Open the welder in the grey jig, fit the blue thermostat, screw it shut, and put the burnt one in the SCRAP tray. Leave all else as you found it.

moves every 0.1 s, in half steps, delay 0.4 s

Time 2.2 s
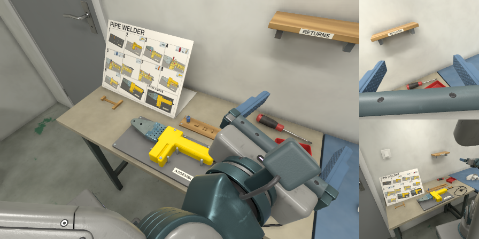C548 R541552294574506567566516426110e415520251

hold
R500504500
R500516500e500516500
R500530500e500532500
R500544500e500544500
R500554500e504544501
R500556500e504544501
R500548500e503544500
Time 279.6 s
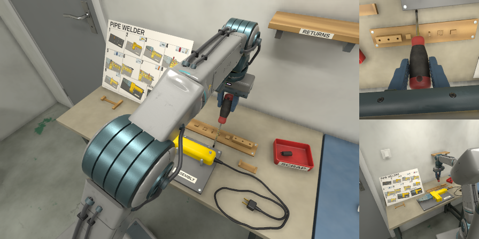C548 R534608359504600506414500551032e482557284

R480498465495500503500
R483504470
R491504482496500502500
R496504492
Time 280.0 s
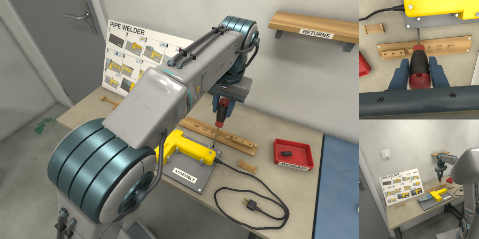C548 R528605349501600502414500551032e475552277

hold
hold
R501492498499478502490
R501480498499454502500
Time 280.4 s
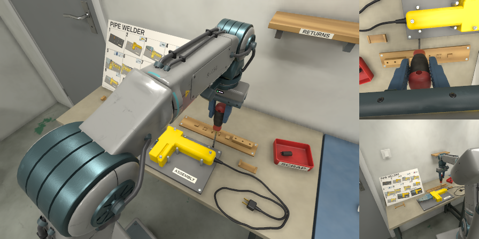C548 R525605345500600500414500551032e472551275

R501464498500432500500
R500456500500418500500
R502450501500406500500
R504448501500400500500
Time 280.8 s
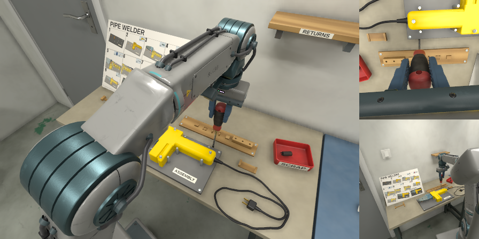C548 R526604345500600500409500542031e472551275

R503446500500398500500e523508498
R501450498502400501500e523508498
R495464491502404501500e509502489
R487478481500408500500e490496481
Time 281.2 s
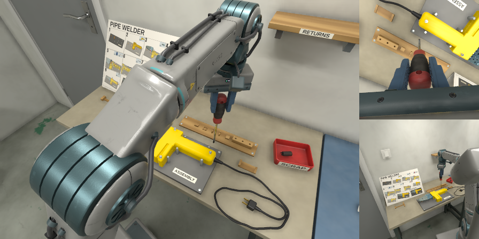C548 R526594345500600499403500475031e475552275

R479492469500406500500e474486468
R474498463502404501500e464482462
R475502464502412501500e463482464
R477502471501426498500e463486472
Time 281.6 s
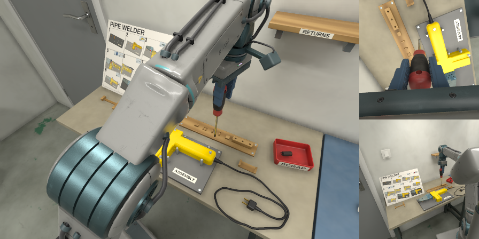C548 R525586344500600500434499425031e478553275

R484502479500444500500
R488500483500462500500
R496500492500480500500
R497500497
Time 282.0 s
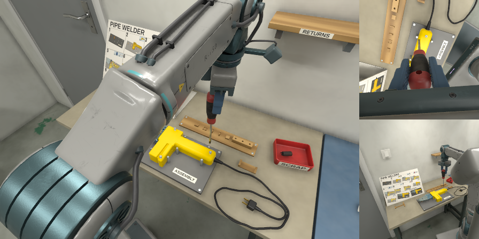C548 R520586336500600500497500400031e470549267

hold
hold
R507496495500486500500
R511496491500472500500
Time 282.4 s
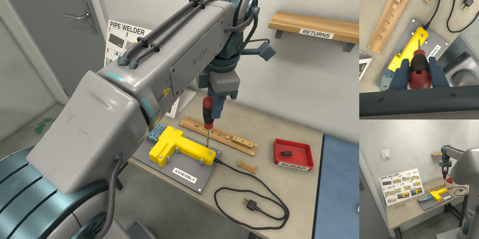C548 R518586334500600500515500401031e467548265

R515498489500464500500
R511500491500466500500
R508506494500474500500
R503510497502482501500
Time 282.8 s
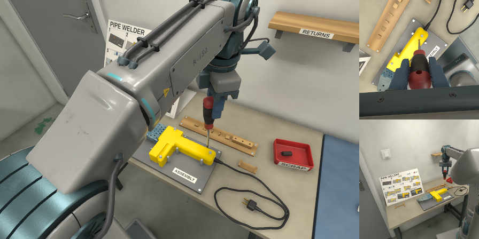C548 R519586333500600500525500403031e468548265

hold
hold
hold
R500502500498494499500
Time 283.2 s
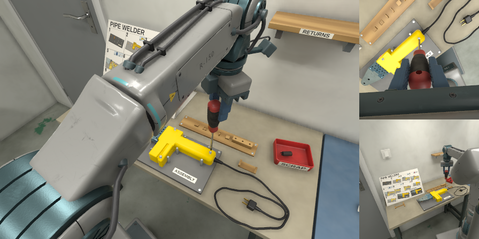C548 R521587332500600500543500410031e468548264

R500508500500490500500
R499514502500500500500
R500516500500520500500
R498512499500562500500
R500506497500600500500
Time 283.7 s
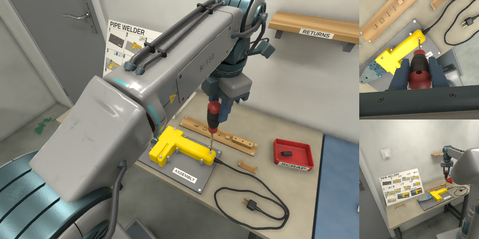C548 R521588332500600500546500411031e468548264

R500506497499622502500
R501506498499626502500
R500506497499626502500
R498506499499626502500
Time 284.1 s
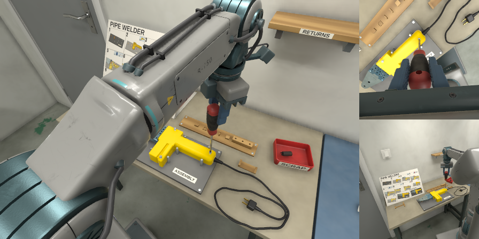C548 R521590331500600500521500402031e466547264

R498506499499628502500
R497506500499628502500
R496506499499626502500
R496506499499626502500
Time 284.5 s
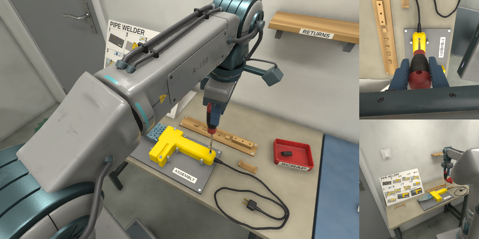C548 R521590331500600501439501421031e464547266

R497506500499626502500
R497506500499628502500
R497506503499628502500
R497506503499628502500e506500499
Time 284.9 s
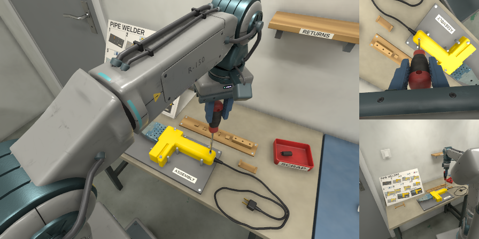C548 R520590331501600501400501498031e462547267

R497506503499626502500
R499506502500626503500
R500506503500626503500
R500506503499626502500
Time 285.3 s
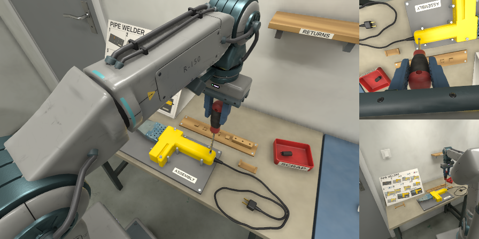C548 R520590331501600500435501576031e461547267

R500506503499628502500
R500506503500628500500
R503506503500626503500
R503506503500618503500
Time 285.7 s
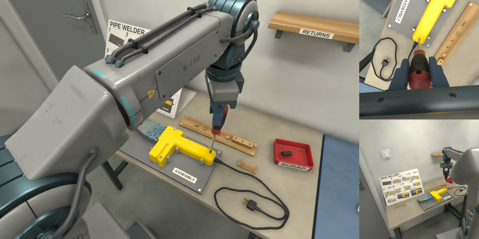C548 R520590331501600500506500600031e461547268

R502506501499578502500
R499506502500534500500
hold
hold
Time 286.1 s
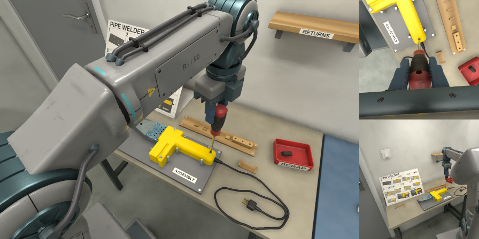C548 R520590332501600500581499558031e461547269

R501490498
R503476497500492503500
R501476496502450501500
R498490499500404500500
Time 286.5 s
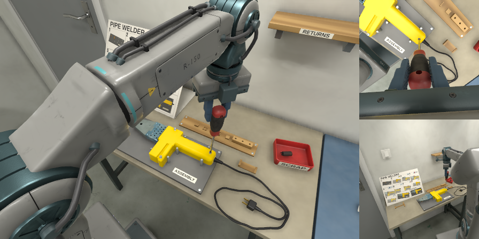C548 R520590332501600500596499527031e461547269

R496500499500378500500
R498502499500374500500
R500500497500372500500e505500491
R500500497500372500500
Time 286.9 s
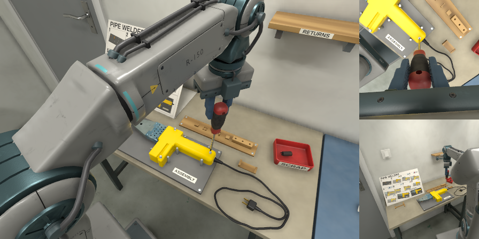C548 R520587332500600500588500548031e461547269

R501500496500372500500
R500500497502372501500
R500500497502372501500
R501502498500374500500
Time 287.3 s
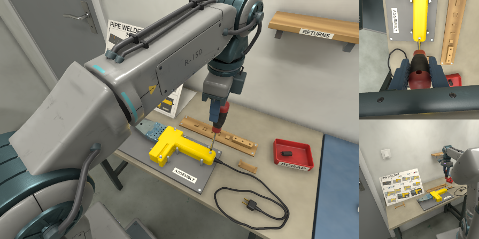C548 R520587331500600500518500598031e462547268

R501500498500374500500
R501500498500372500500
R503500500500372500500
R504500501500372500500e512502492
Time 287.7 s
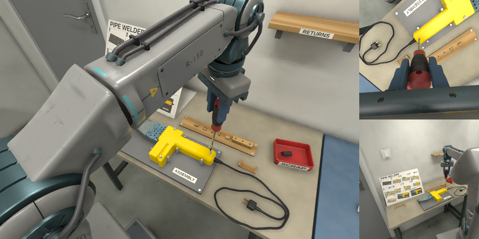C548 R520587331500600500434500575031e462547267

R504500501500372500500
R503500500502372501500
R500500503502372501500
R500500503503372500500
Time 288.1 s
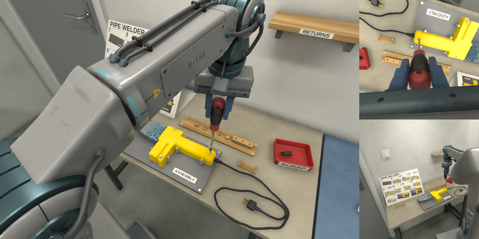C548 R520587331500600500400500496031e464547267

R503500503501372498500
R500500503501372498500e515506492
R500500503500372500500
R500500503502382501500
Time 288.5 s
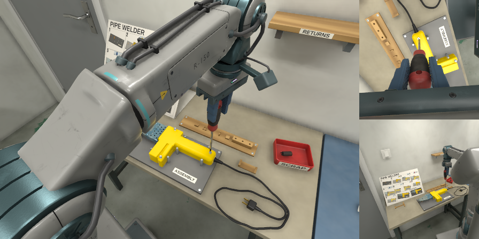C548 R521587331500600500432500426031e465547266

R500500503502422501500
R499500502500468500500
hold
hold
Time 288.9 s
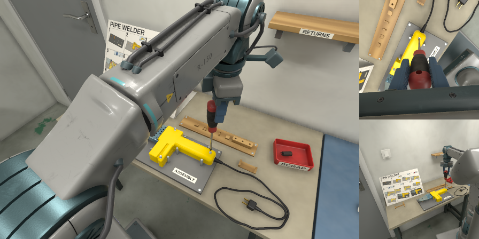C548 R521588332500600500516500401031e468548264

R500510497500514500500
R501520496500532500500
R501518496500568500500
R500506497500602500500
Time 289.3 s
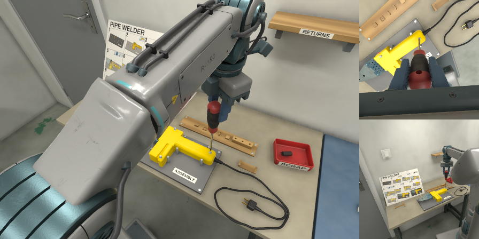C548 R521588332500600500549500413031e469548264

R500504497499620502500
R500504497497624500500
R500504497497624500500
R500504497497626500500
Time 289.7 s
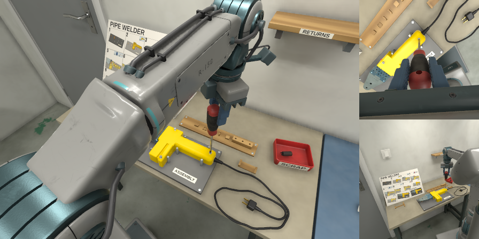C548 R521590331500600501517501402031e466548264

R498504496497626500500
R498504496497626500500
R497504497497624500500
R498504499497624500500
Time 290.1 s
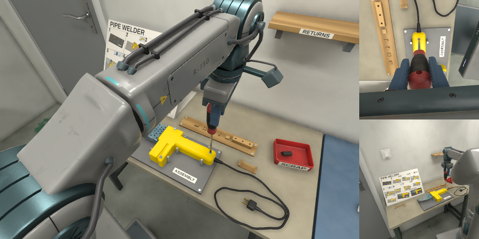C548 R521590331500600501445500417031e464547265

R497504500497624500500
R498504499497626500500
R498504499497626500500e503498500
R498504499497624500500
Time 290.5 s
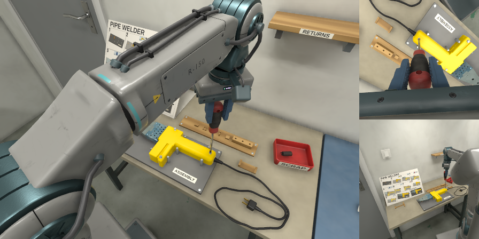C548 R521590331500600501401500490031e462547266

R500504500499624502500
R499504502499626502500
R500504503496626502500
R500504503497624500500
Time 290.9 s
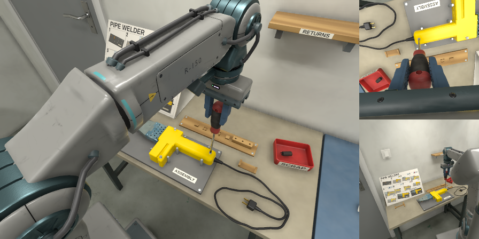C548 R520590331501600501437500577031e461546267

R502504501499624502500
R503504500499626502500
R503504500499626502500
R502502501497616500500
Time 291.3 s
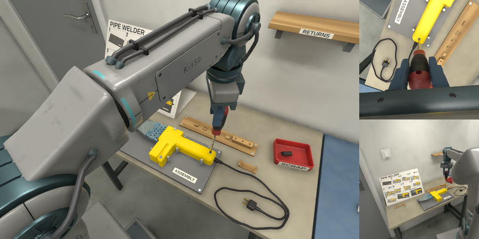C548 R520590331501600501508499600031e461546267

R500490500497576500500
R500476500499524502500
R500478500500456500500
R498490499500404500500
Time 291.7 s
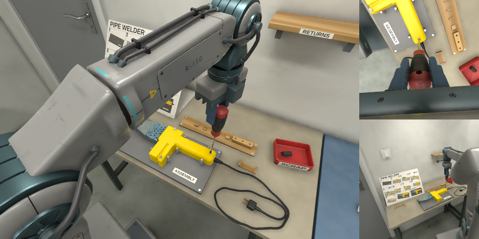C548 R520590332500600501582500557031e461547268

R498498499500378500500
R498500496502372501500e505500491
R498500496502372501500
R500500497500372500500
